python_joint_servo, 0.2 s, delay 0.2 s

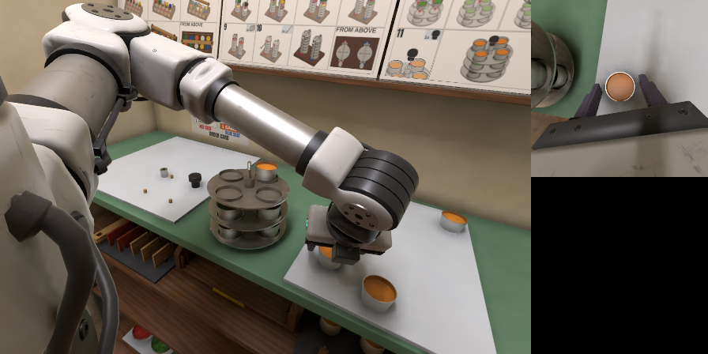R joints -48 106 99 141 116 86 -117, 636 -71 45, 50 18 -85, 33 -94 0, 66. Torso joints 628. Camera 274 -114 364, 78 40 -48, 48 -88 5
arm.servo_j([-0.833, 1.851, 1.721, 2.464, 2.023, 1.494, -2.038])
arm.gripper.move(0.066)
torso.move(0.628)

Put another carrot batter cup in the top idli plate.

arm.servo_j([-0.831, 1.846, 1.731, 2.464, 2.034, 1.492, -2.041])
